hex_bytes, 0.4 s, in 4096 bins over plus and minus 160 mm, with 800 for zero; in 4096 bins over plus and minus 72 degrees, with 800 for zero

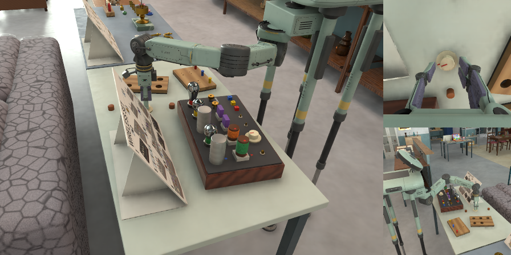R -166 682 1090, 0 100 0, -12 0 99, 52. Base. Camera 727, 2 60 80, 100 -3 0

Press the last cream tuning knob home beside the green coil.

8027F08BD800800800D25800800800
